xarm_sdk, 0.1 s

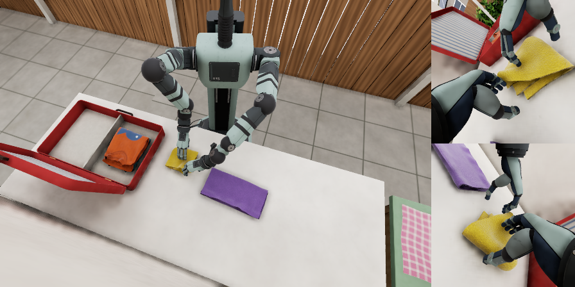R 447 -185 44, 17 -1 -99, 98 -11 17, 70, tips 13 -2 105, 18 81 105, 4 81 105, -11 81 102. L 547 -142 43, 2 -14 -99, -12 98 -14, 50, tips 12 -8 104, 17 -71 106, 4 -70 105, -11 -71 102. Base. Camera 968 -15 1082, -48 -2 -87, -3 100 0
right.set_servo_cartesian([446.8, -184.9, 44.2, 170.3, -0.6, 84.0])
right.set_gripper_position(740)
right.move_thumb(12.7, -1.9, 104.5)
right.move_index(18.0, 80.7, 104.8)
right.move_middle(3.6, 81.1, 105.5)
right.move_ring(-10.7, 81.2, 102.1)
left.set_servo_cartesian([546.6, -142.0, 43.0, -172.1, -0.1, -172.8])
left.set_gripper_position(526)
left.move_thumb(12.2, -8.0, 104.1)
left.move_index(17.5, -70.8, 105.6)
left.move_middle(3.6, -70.2, 105.0)
left.move_ring(-10.8, -71.1, 101.8)
base.move(0.0, 0.0, 0.0)

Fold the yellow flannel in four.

right.set_servo_cartesian([442.4, -183.1, 46.6, 171.5, -0.7, 84.0])
right.set_gripper_position(744)
right.move_thumb(12.6, -2.7, 104.6)
right.move_index(17.5, 81.6, 104.6)
right.move_middle(3.6, 81.0, 105.6)
right.move_ring(-10.9, 81.5, 102.1)
left.set_servo_cartesian([545.6, -124.9, 60.3, -173.2, 0.2, -166.8])
left.move_thumb(12.3, -8.1, 104.1)
left.move_index(17.5, -70.9, 105.6)
left.move_middle(3.7, -70.3, 105.0)
left.move_ring(-10.8, -71.1, 101.7)
